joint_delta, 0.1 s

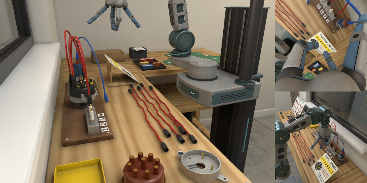R joints 78 -71 3 78 -2 92 84, 450 -203 1166, 12 -2 -99, 2 -100 2, 26, tips 0 -23 157, 124 0 138, 0 22 157, -124 0 138. Torso joints 573. Base. Camera 755 963 1283, -32 -88 -36, -94 34 -2

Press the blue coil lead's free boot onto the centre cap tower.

R450503478570485470470501t500501500i500500500m500499500r501500500 B500500500
